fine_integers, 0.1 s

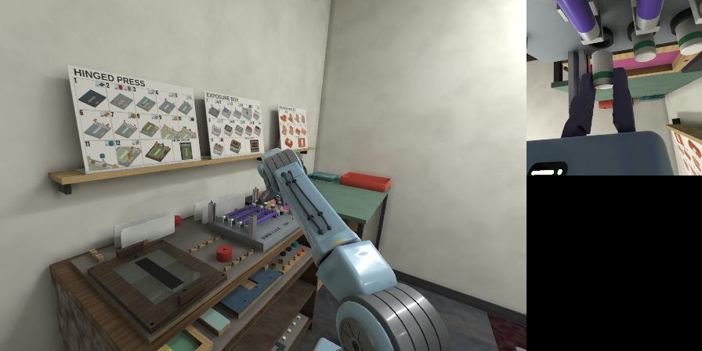R 571 -556 905, 0 -50 -87, 100 2 -1, 20. Base. Camera 61 346 1254, 54 -81 -21, -82 -57 6
57135,-55559,90522,19045,19543,-5260,1957,0,0,0

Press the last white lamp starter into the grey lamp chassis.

56999,-55831,90125,19243,19344,-5151,0,4,-24,-1
